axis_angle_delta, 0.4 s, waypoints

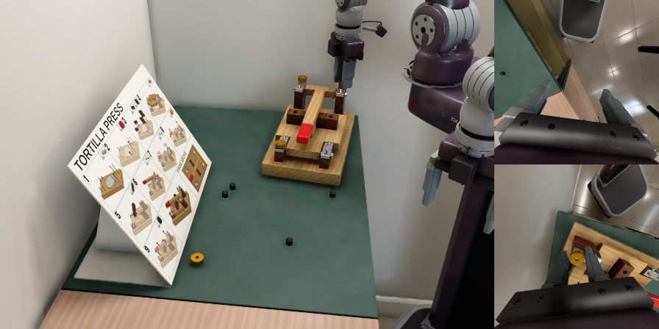R -43 -475 1000, 0 0 -100, 47 88 0, 32. L 349 14 1057, 0 0 -100, 0 100 0, 94. Base. Camera 1078 224 1602, -60 -57 -56, -68 73 -1

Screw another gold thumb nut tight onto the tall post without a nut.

right position: 0.1 0.0 0.0; rotation: 0.16 0.14 -0.98 0.1; gripper: 0.0
left position: 0.0 0.0 0.0; rotation: -1.00 0.04 0.02 0.1
base: 0.0 0.0 0.0
